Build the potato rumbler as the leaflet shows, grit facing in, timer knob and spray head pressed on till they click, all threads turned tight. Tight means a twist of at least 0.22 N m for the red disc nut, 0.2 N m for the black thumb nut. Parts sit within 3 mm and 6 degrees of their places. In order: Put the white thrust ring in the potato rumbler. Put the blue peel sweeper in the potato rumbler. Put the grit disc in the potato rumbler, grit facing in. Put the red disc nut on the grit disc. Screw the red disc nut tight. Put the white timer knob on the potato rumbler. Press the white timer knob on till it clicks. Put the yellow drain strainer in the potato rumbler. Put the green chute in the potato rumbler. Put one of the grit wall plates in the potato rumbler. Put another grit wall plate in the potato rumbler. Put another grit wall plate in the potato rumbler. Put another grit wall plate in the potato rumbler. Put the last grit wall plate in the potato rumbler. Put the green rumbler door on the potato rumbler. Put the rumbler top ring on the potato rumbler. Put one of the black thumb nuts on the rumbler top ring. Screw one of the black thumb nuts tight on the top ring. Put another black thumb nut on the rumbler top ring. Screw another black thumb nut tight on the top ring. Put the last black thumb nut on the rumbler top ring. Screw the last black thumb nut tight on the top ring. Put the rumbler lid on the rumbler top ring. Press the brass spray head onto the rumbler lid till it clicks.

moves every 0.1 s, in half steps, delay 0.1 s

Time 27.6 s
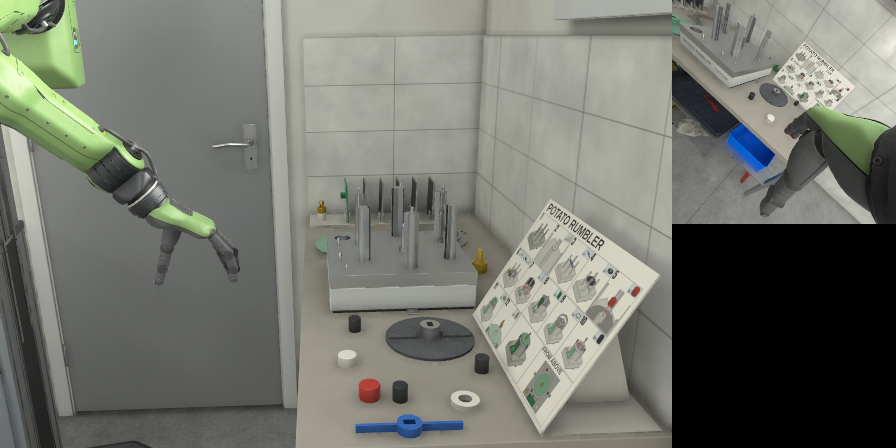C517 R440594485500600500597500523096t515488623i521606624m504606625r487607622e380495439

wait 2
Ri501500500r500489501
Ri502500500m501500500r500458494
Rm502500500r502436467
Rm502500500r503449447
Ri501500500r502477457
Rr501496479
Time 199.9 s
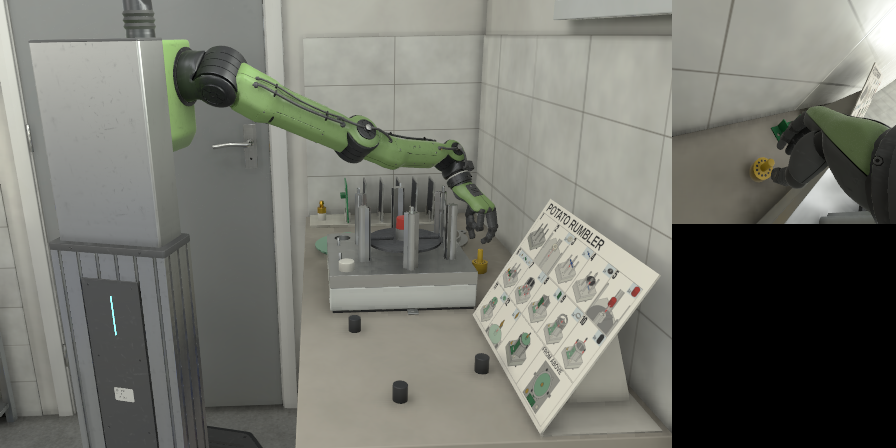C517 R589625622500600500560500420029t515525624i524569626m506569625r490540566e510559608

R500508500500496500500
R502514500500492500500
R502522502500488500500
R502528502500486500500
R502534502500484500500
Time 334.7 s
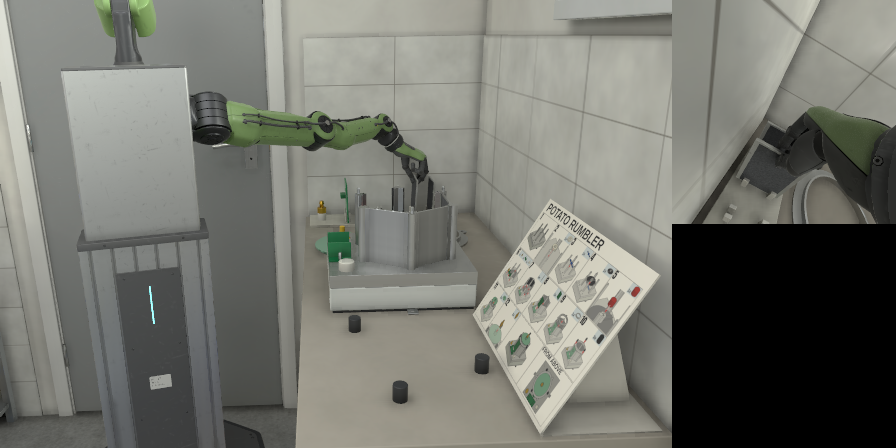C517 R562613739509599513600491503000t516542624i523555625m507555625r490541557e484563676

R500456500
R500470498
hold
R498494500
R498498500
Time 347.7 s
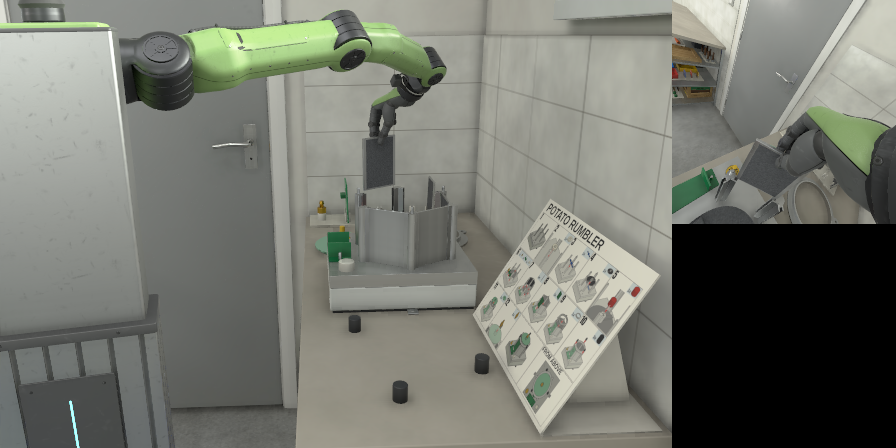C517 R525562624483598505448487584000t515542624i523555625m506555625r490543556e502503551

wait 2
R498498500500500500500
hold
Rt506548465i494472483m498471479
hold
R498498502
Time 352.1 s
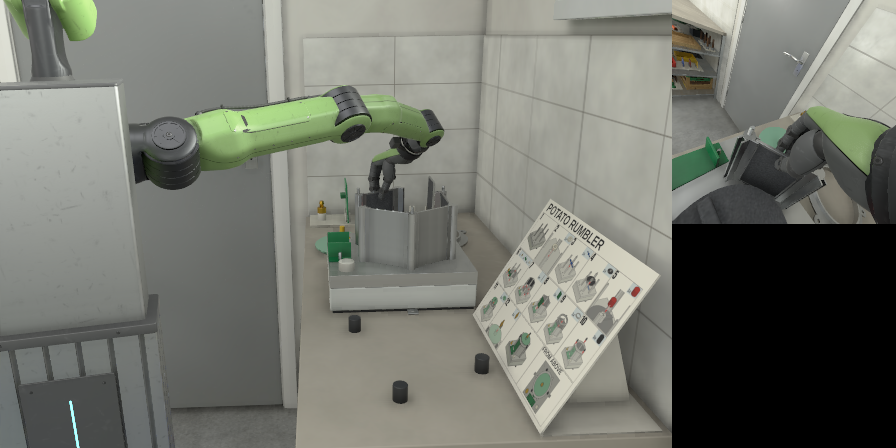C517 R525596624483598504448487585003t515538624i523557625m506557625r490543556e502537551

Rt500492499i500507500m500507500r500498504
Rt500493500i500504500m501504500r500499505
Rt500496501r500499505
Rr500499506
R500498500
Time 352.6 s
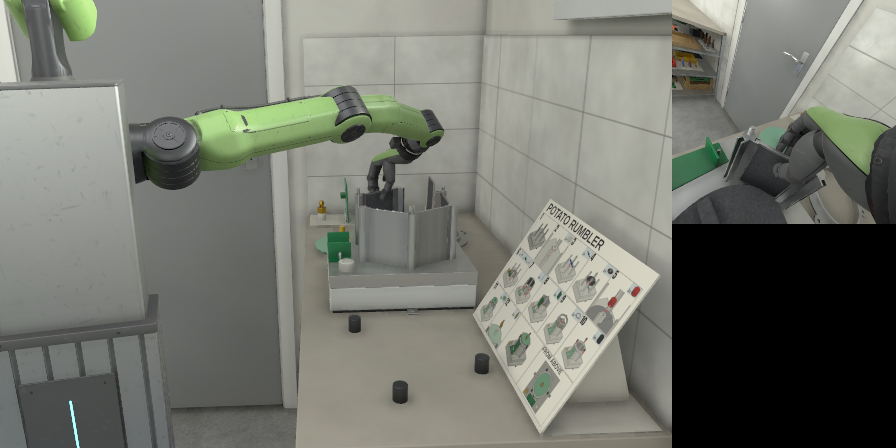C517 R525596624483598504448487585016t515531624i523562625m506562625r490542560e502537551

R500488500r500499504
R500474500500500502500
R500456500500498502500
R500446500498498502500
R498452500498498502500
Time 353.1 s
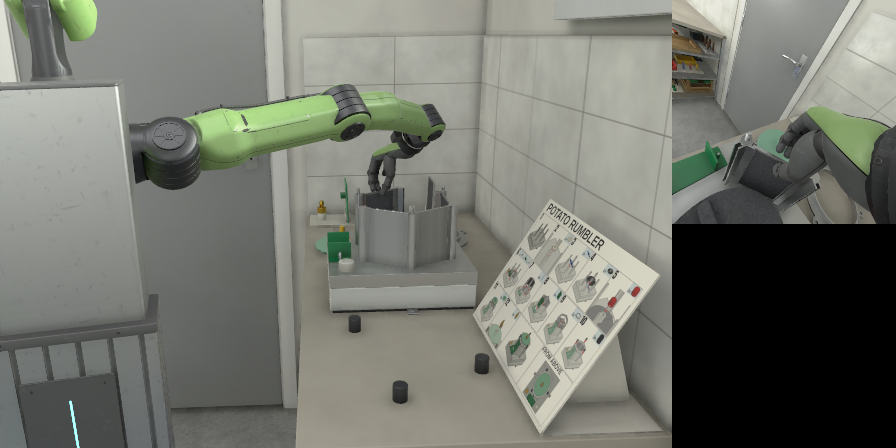C517 R526591624481598504448487584016t515532625i523562625m506562625r490540566e502536552

R498466500
R500482500
hold
hold
hold
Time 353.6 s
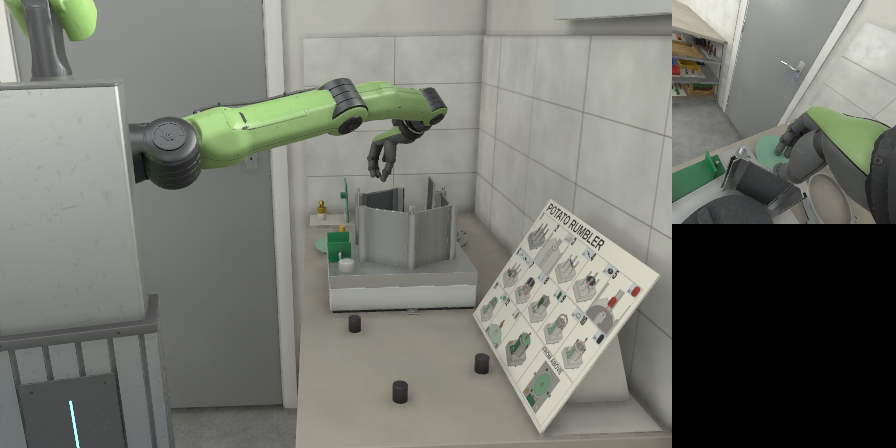C517 R526584624481598503447487584016t515532625i523562625m506562625r490540566e501534553

hold
R510496492504504504500t500497500i501503500m500503500
R522494486510510510500
R536494476516516516500
R542498469518520520500
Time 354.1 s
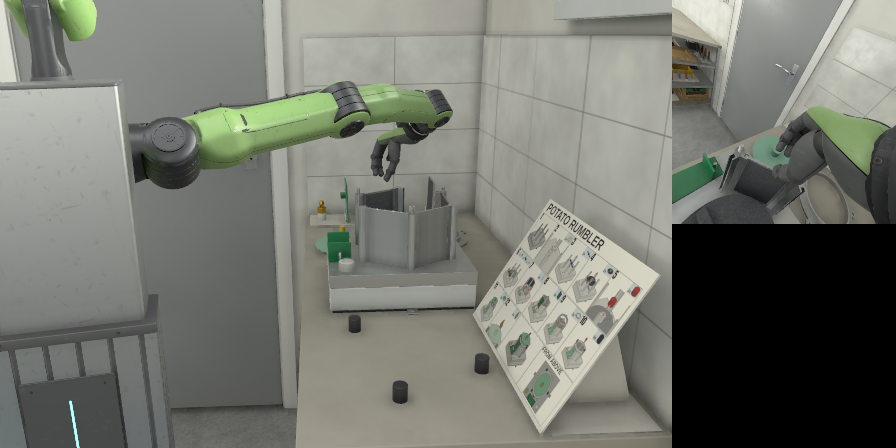C517 R529583622475596511454478586021t515529625i524565625m506565625r490540566e503536549

R536500474516518520500
R524502482512514516500
R512502492
R504502496502502502500
hold
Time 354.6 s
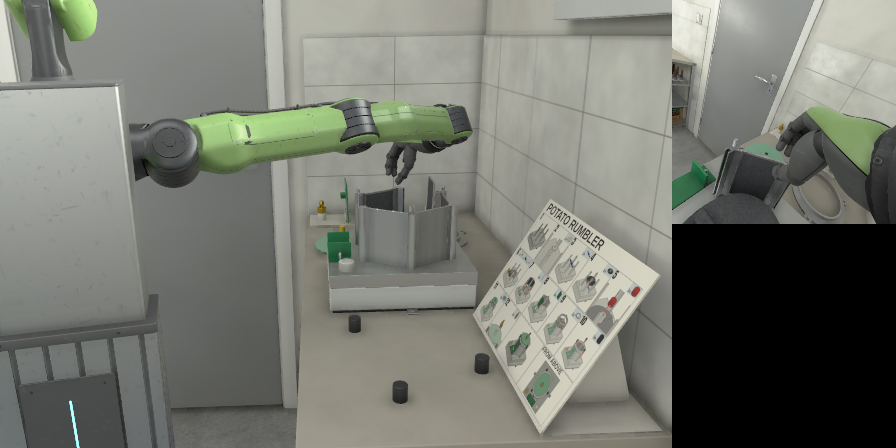C517 R535583618466591522466466588022t515529625i524565625m507565625r490540566e506542544

hold
B502500499
B508500496
B516500491
R498500504 B526500486
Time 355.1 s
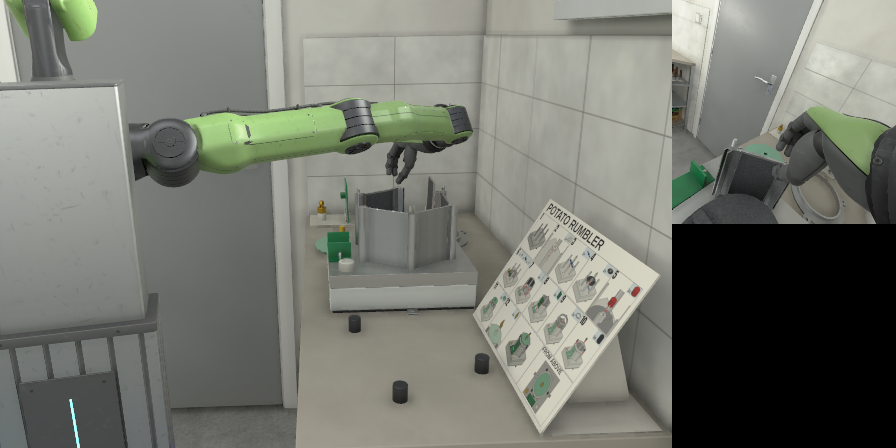C517 R536583619466591523467466588022t515529625i524565625m506565625r490540566e506542545

B534499481
B542499477
B549499474
R500500500 B556499472
B561498467
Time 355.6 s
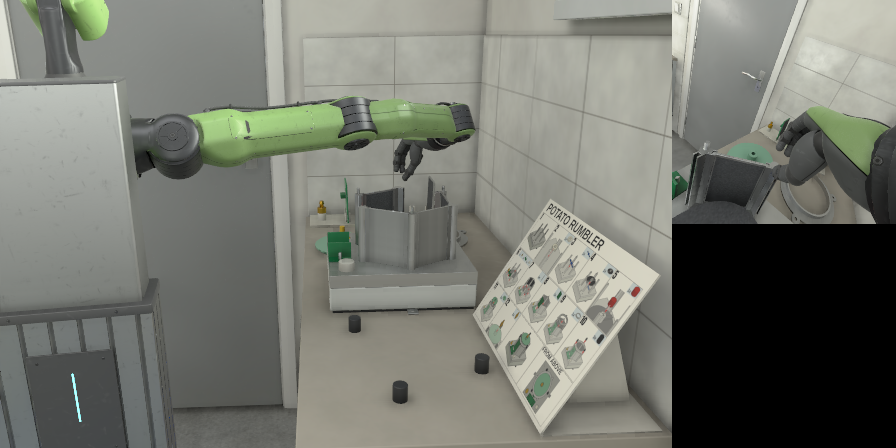C517 R542583629468591526474466590022t515529625i524565625m507565625r490540566e506542558

B566498465
B569498464
B572498463
R500500502 B573497461
B573497461
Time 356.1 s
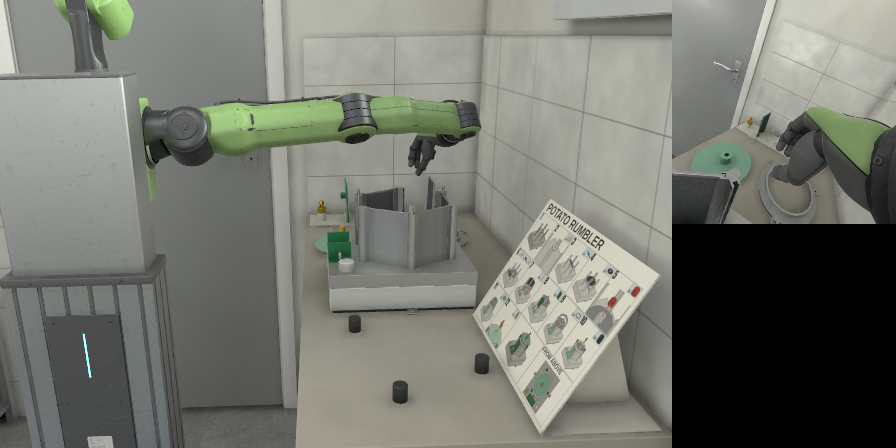C517 R552583642472591529485466593022t515529625i524565625m507565625r490540566e508542573

B572497463
B569498465
B567498466
R500500500 B562498468
B557498470
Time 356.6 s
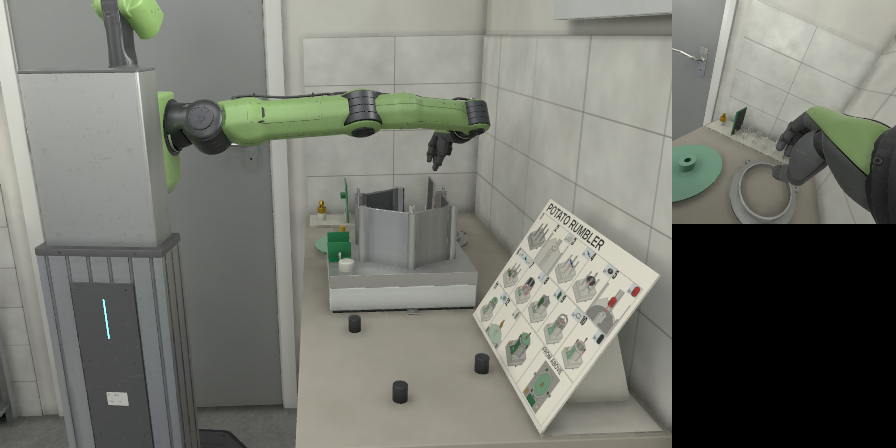C517 R567583656476591533499466594022t515529625i524565625m507565625r490540566e514542596

B550498474
B543499478
B535499483
R498498500 B527499487
B519499490
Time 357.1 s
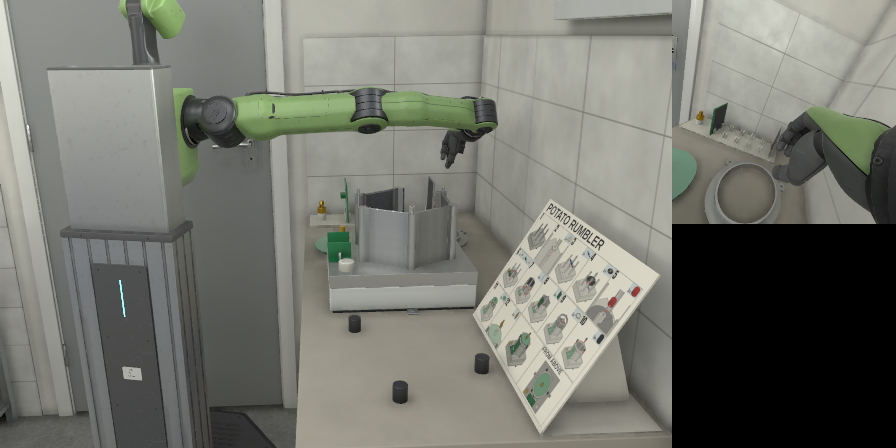C517 R575583662479591535506466594022t515529625i524565625m506565625r490540566e518542607

B510499496
B503499503
B499499516
B499499531
R498500504 B500499547
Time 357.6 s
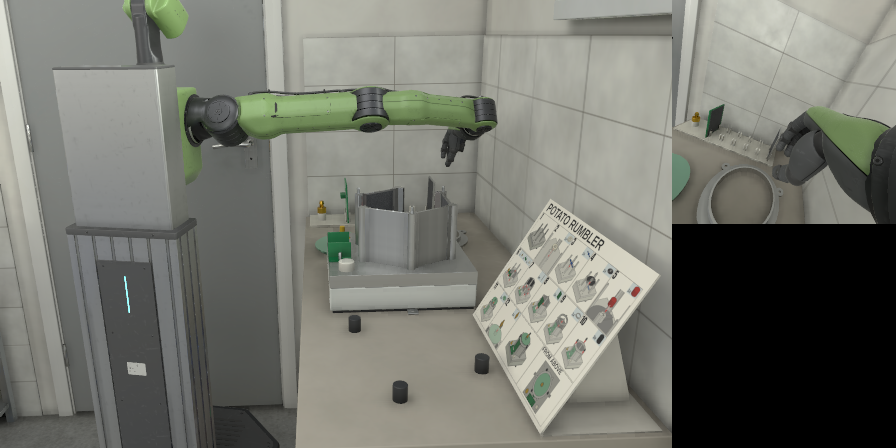C517 R574583671478591534503466594022t515529625i524565625m506565625r490540566e518542614

R498502508 B500499560
B500499569
R496498502 B500499572
B501499572
B501499568
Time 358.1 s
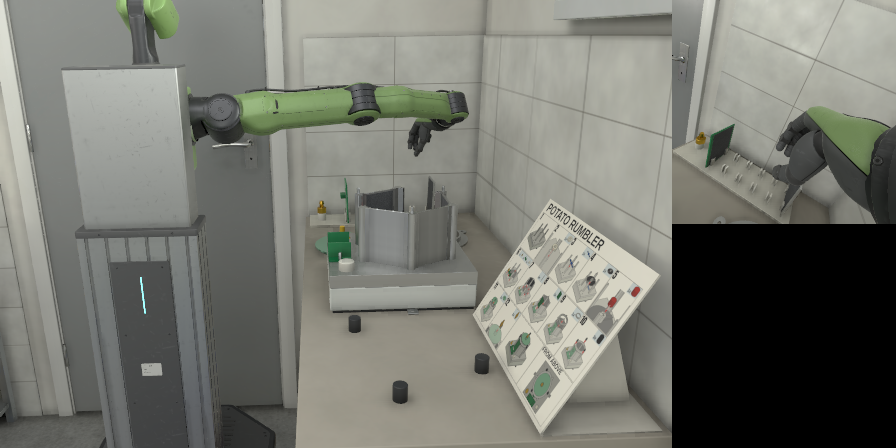C517 R555583710471591528483466592022t515529625i524565625m506565625r490540566e514542638

B500499560
R500500500 B500499548
B500499532
R502498496 B501499515
R504500496
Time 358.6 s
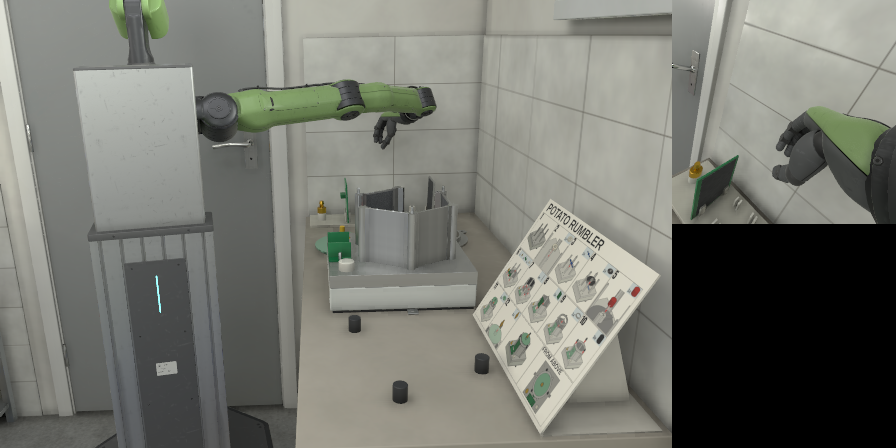C517 R533583738466591522466466588022t515529625i524565625m507565625r490540566e505542664

R504500496
hold
hold
hold
R500498500 B500500500
R500486500e500486500
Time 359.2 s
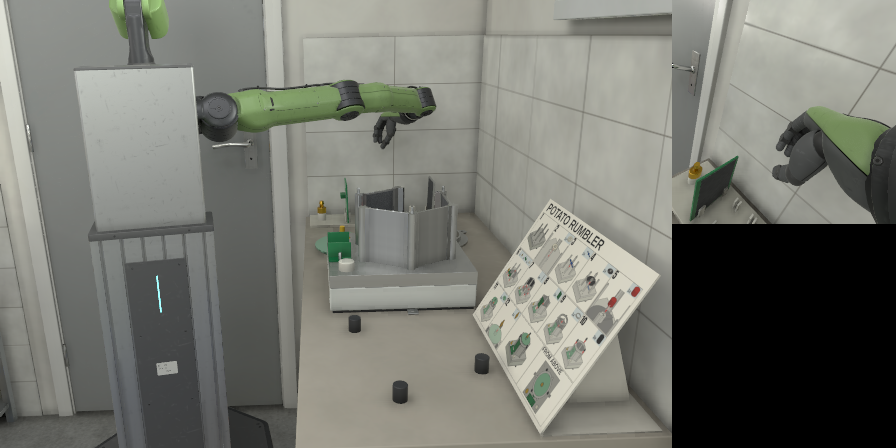C517 R534583737466591523467466588022t515529625i524565625m506565625r490540566e505542663

R500468500e500468500
R498456500e500456500
R498456500e500456500
R498466500e500464500
R500484500
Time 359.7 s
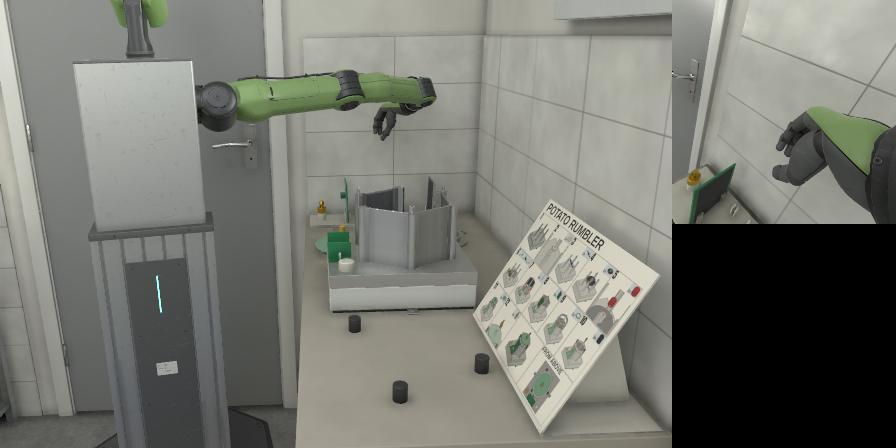C517 R534574737466591523467466588022t515529625i524565625m507565625r490540566e505532664

hold
hold
hold
hold
R520508504508512500500
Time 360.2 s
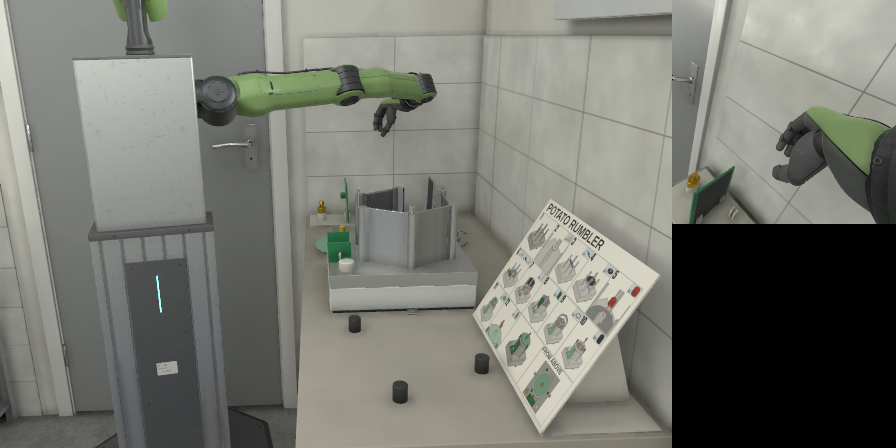C517 R534573737466591523467466588022t515529625i524565625m507565625r490540566e505532663

R546520509516526498500
R574538515524542498500
R592550517530554498500
R600560515532560500500
R600564513530564500500
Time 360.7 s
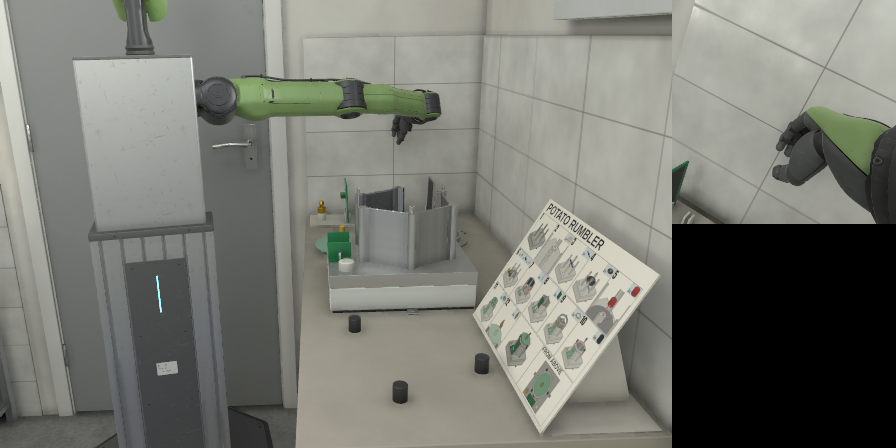C517 R554583742481584552500447585022t515529625i524565625m506565625r490540566e507544657

R596566513526566502500
R590564511522568502500
R584560511518568502500
R578556513514568502500
R568548513510566504500
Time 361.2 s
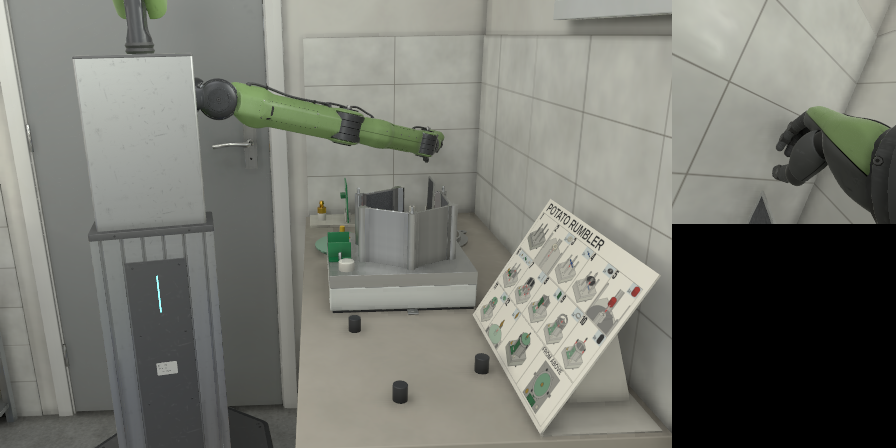C517 R577598745517572567545434560022t515529625i524565625m506565625r490540566e503562658

R558536513506566508500
R540522511500558510500e473516546
R522516510494548514500
R518510506494542514500
R514504504494538514500
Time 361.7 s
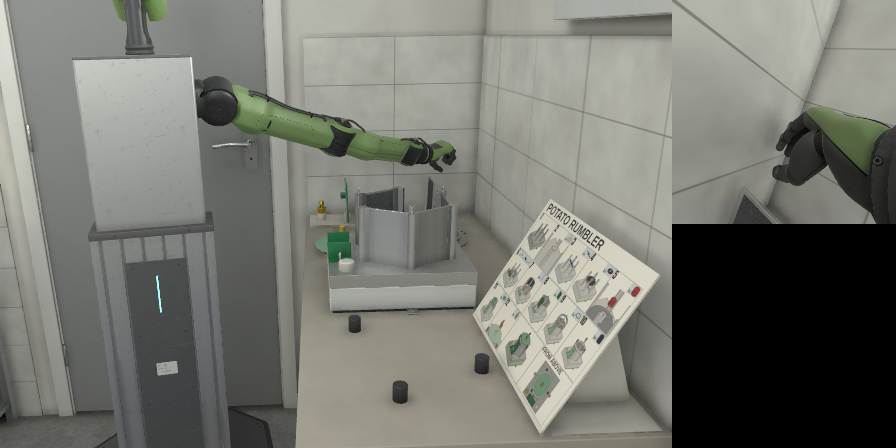C517 R588605747539575553574440531022t515529625i524565625m506565625r490540566e497566669

R508504504492532516500
R502502500490526516500
R496498496488526520500
R490498490484528526500
R478498482480528534500
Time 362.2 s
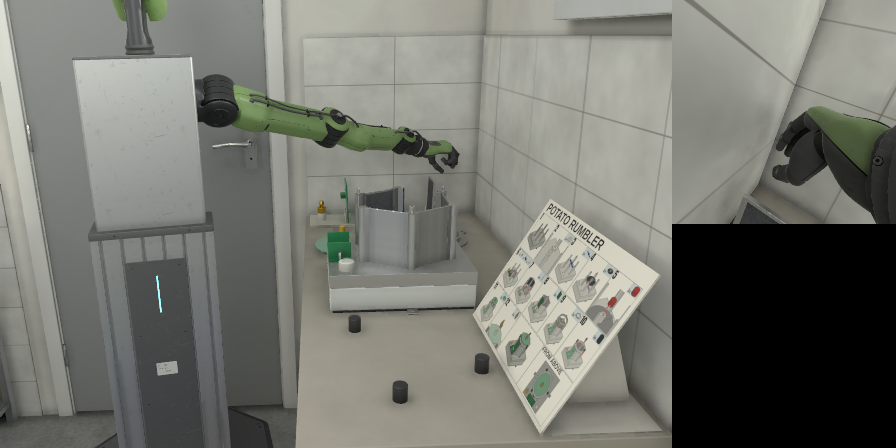C517 R588606746536587535589457514022t515529625i524565625m506565625r490540566e493560680

R462498477475528542500
R454496473475522544500
R454498477479514538500
R468496484486508526500
R484496492
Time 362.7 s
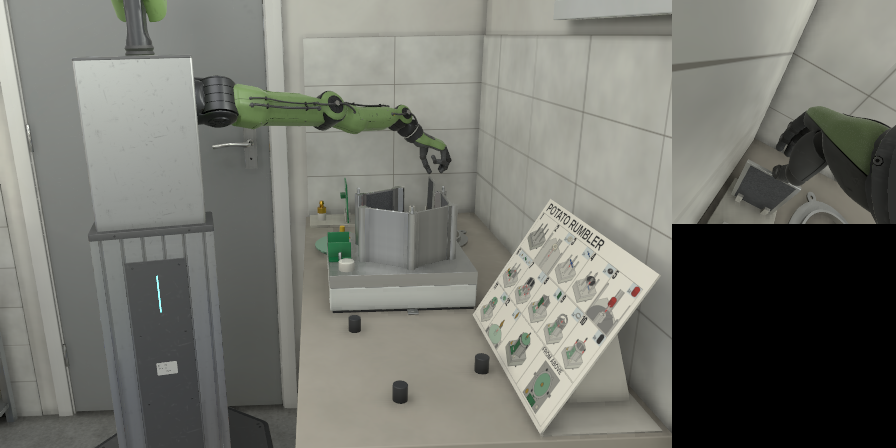C517 R577606740509599513600491503022t515529625i524565625m506565625r490540566e492550685

R494500496498500504500
R498500498
hold
hold
R498498500
R496498500498500502500
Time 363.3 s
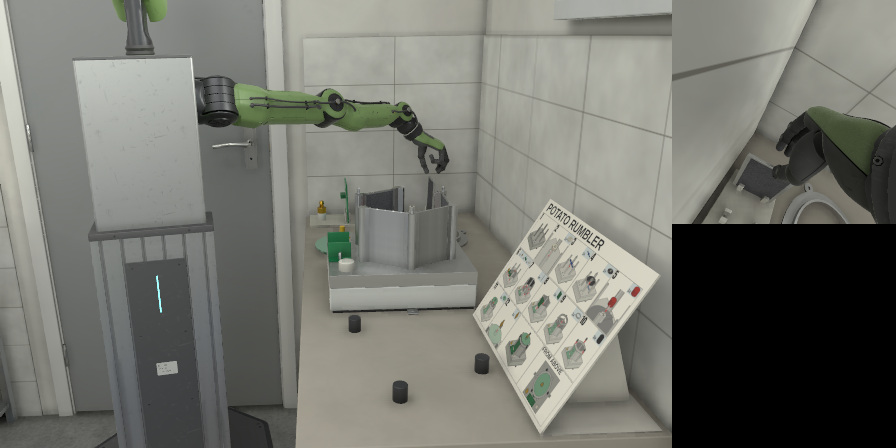C517 R576606740507599512600493503022t515529625i524565625m506565625r490540566e492549685

hold
hold
R498500500
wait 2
R500510500e500508500
R500526500e500526500
R500540500e500542500
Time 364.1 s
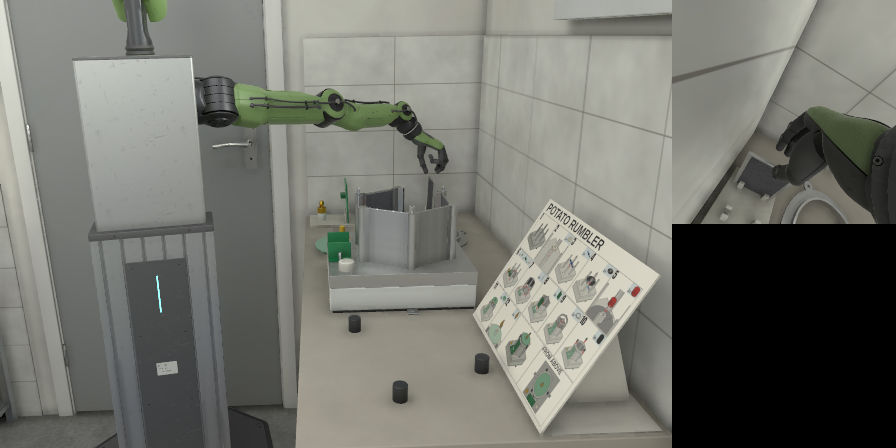C517 R575608739506599512600494504022t515529625i524565625m506565625r490540566e491552685

R500544502e500546500
R500536502e500538500
R500520500e500522500
hold
hold
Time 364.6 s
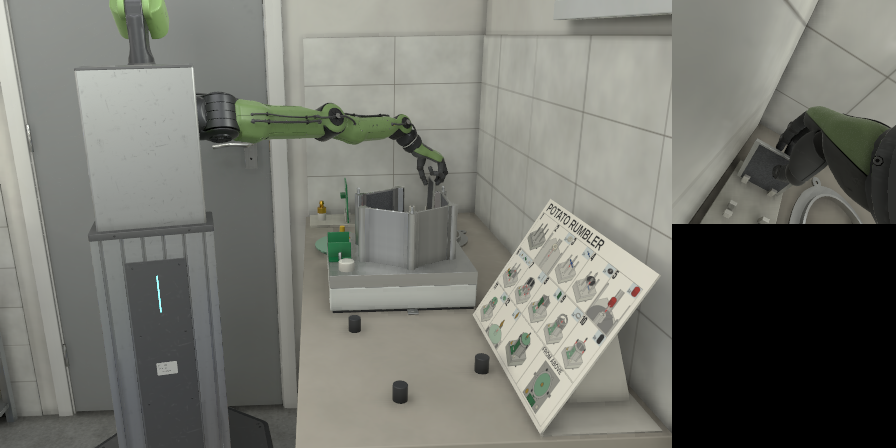C517 R576616740506599512600493504022t515529625i524565625m506565625r490540566e492559685

hold
hold
Rt500507500i500496500m500495500
hold
Ri500496500m500495500
Rt500506500i500495500m500495500
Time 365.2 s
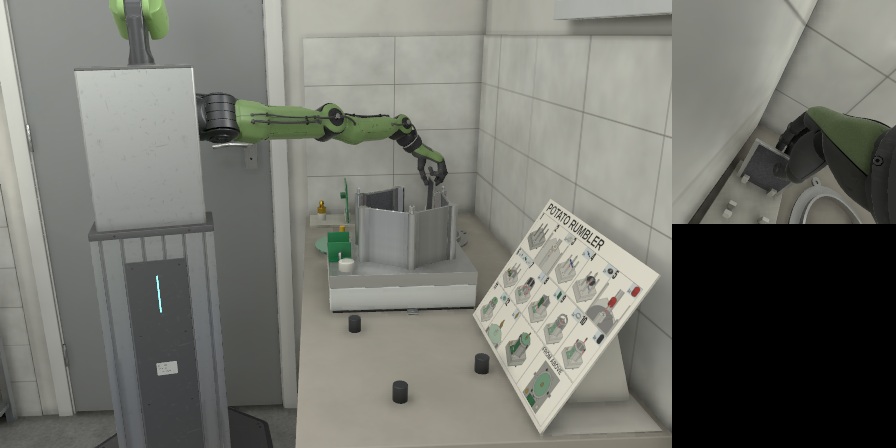C517 R576616740506599512600493504014t515533625i524562625m506562625r490540566e492559685

Rt500505500m500495500
Rt500505500i500495500m500495500
Rt500505500i499495500m500494500
Rt500502499i499495500m500499499
Rt500505499i499499500m500498499
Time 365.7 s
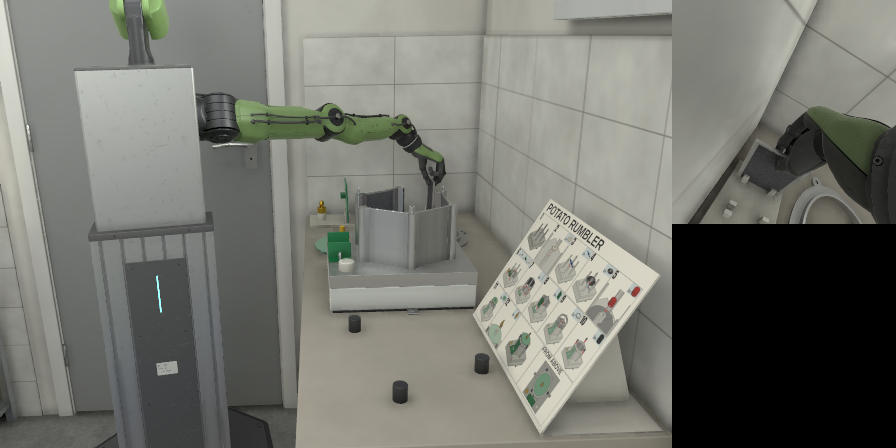C517 R576616740506599512600493504003t515538625i524556626m507556626r490540566e492559685

Rt503529487i497489495m499488493r500500498
Rt507547470i495479488m498478486r500500497
Rt511554457i494472483m497472480
Rt510552458r500500497
Rm497471480r500500497
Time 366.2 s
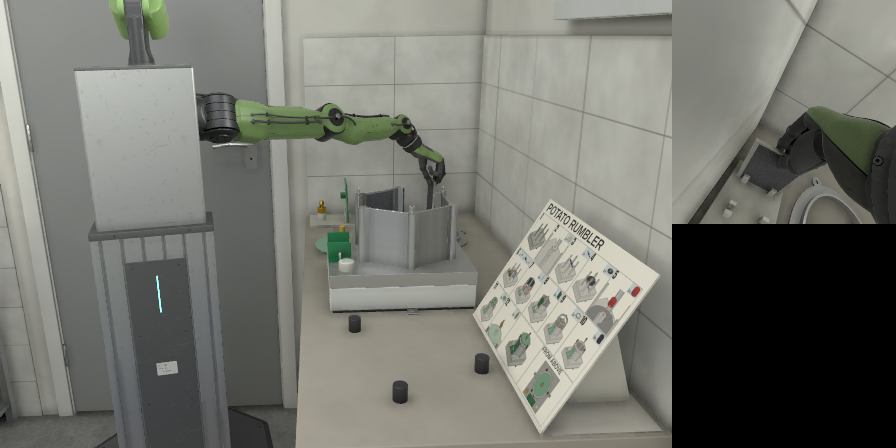C517 R576616740506599512600494504000t515542624i524555625m506555625r490540563e491559685

Rt510551459
Rr500500497
hold
R498496500
R498486500r500501498e500486500
R500470500e500470500
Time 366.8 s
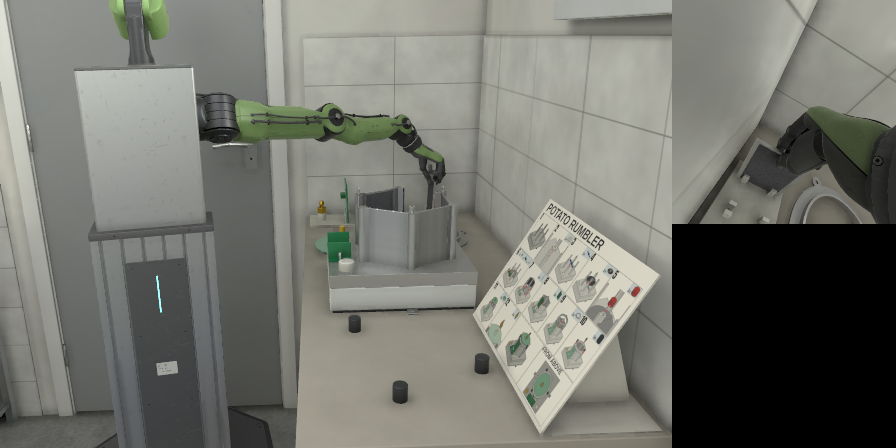C517 R576616740506599512600494503000t515543624i524555625m507555625r490540559e491559685

R500456498e500458500
R498450498t510551460r500501499e500456500
R498454500e500456500
R498470500e500466500
Rr500501499
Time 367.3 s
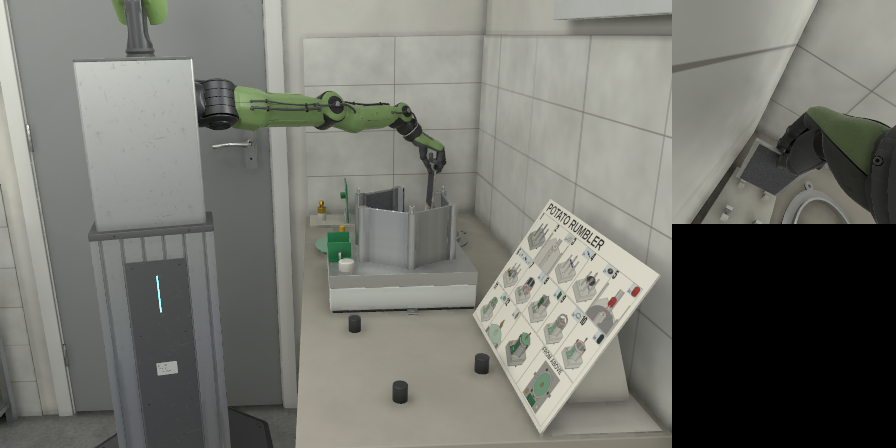C517 R576606740506599512600493504000t515542624i524555625m507555625r490542557e492550685

hold
hold
hold
hold
hold
R500490500e500492500
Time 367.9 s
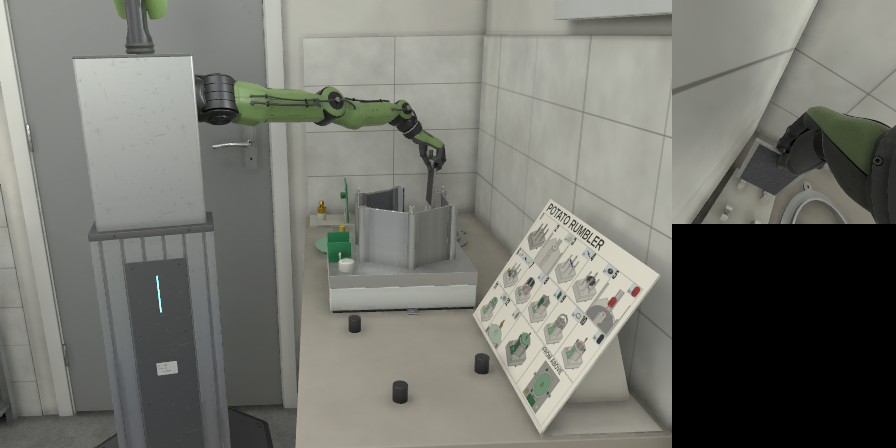C517 R575605740506599512600494504000t515542624i524555625m507555625r490543556e491548685

R500480500e500482500
R500470498e500472500
R498462498e500464500
R498454498e500458500
R498446500e500454500
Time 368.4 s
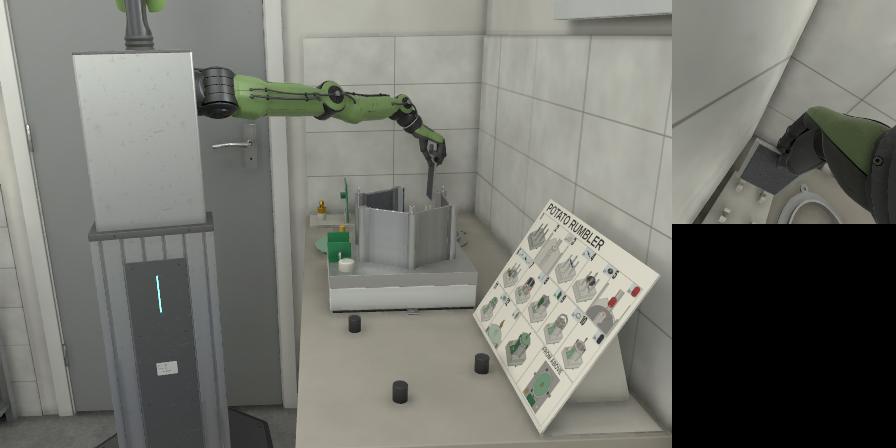C517 R576598740506599512600494503000t515542624i524555625m507555625r490543556e492540685

R498444500e502452498
R498446500e500452500
R498448498e500452500
R500450498e500452500
R500448498e500452500
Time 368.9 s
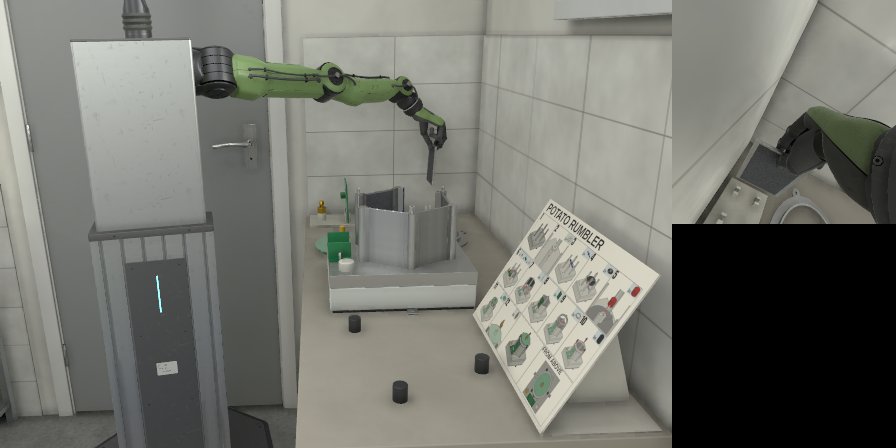C517 R576585740506599511600494503000t515542624i524555625m507555625r490543556e492528685

R498450500e500454500
R498450500e500454500
R498452500e500454500
R498452498e500454500
R498452498e500454500
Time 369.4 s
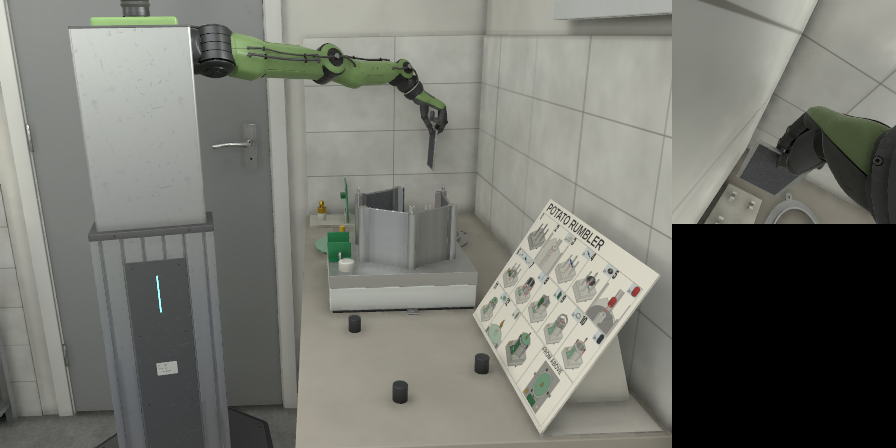C517 R576572740506599512600494503000t515542624i524555625m507555625r490543556e492515685

R498452500e500454500
R498452500e500454500
R498450500e500454500
R498452498e500454500
R498452498e500454500
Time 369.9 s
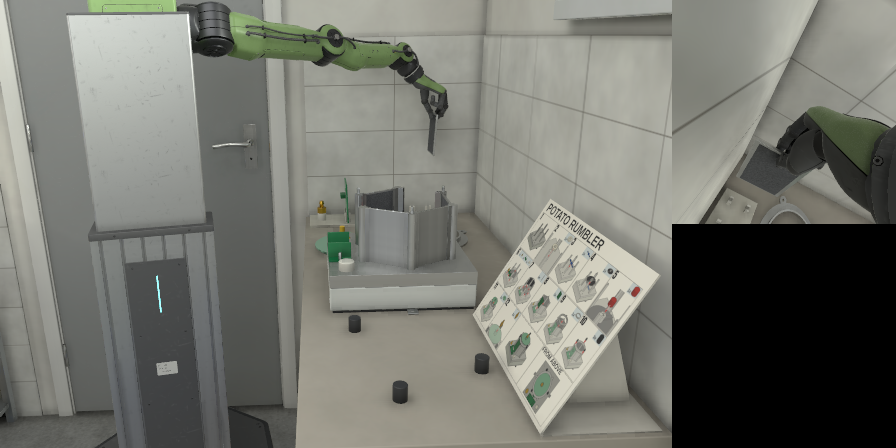C517 R576561740506599512600494503000t515542624i524555625m507555625r490543556e492506685

R498450498e500452500
R498450500e500452500
R498450500e500452500
R498452498e500454500
R498458498e500456500
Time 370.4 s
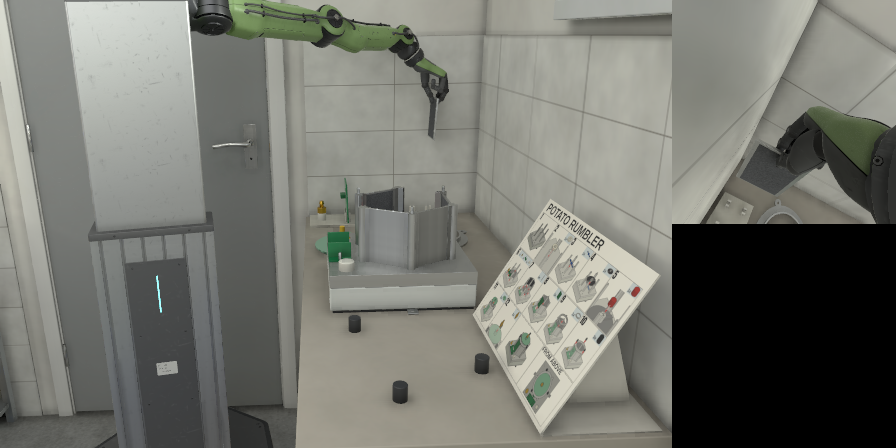C517 R576548740506599512600494503000t515542624i524555625m507555625r490543556e492491685

R500468498t509550461i493471483m497471479e500460500
R498478500e500474500
R498488500
hold
hold
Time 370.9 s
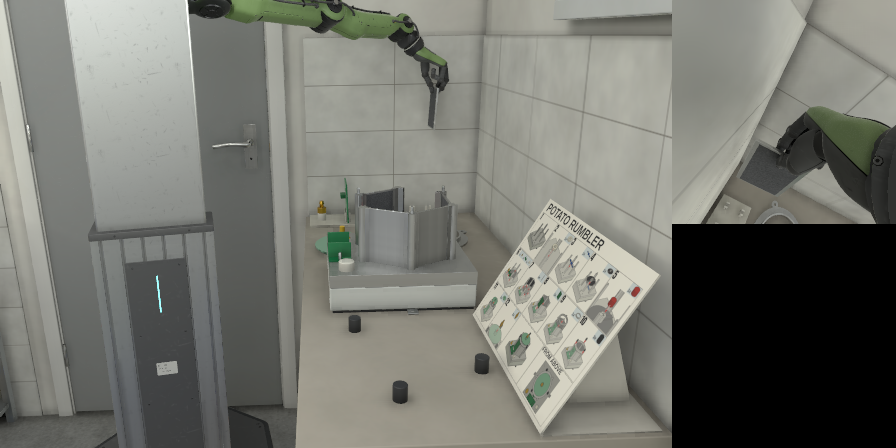C517 R575542740506599512600494503000t514542624i524555625m506555625r490543556e491485685

hold
hold
R516504496502500488500
R532512494504500474500
R542522493506496464500
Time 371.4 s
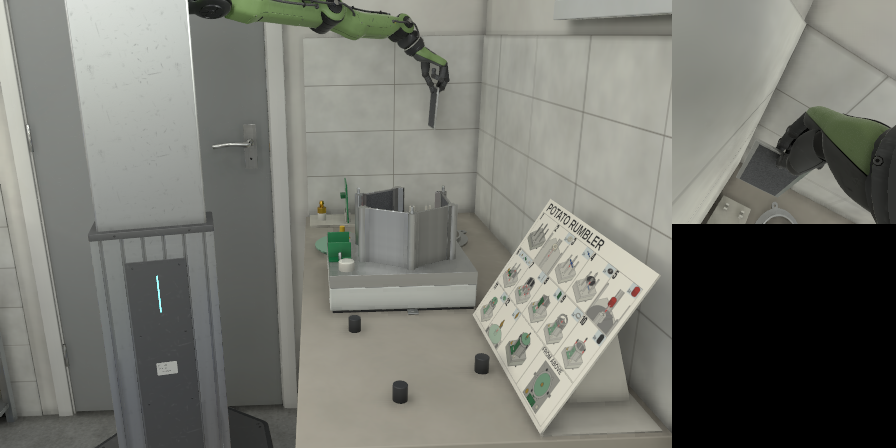C517 R577542740509599512600491503000t514542624i524555625m506555625r490543556e492486685

R542524495509492460500
R534526498511484462500
R522524496512478466500
R512520494512474472500
R504518492510470478500
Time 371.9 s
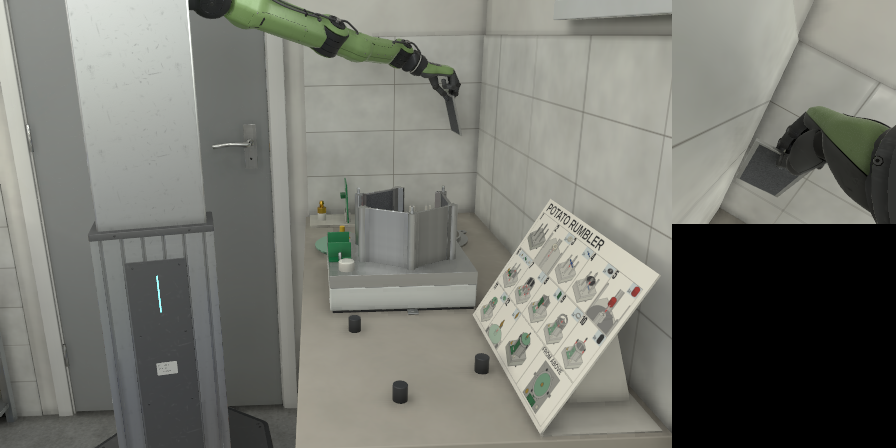C517 R587549739538590522591459511000t514542624i524555625m506555625r490543556e494502674

R494516490510464484500
R486510490508462492500
R476504488506460498500
R468500490502460504500
R462500493496462508500
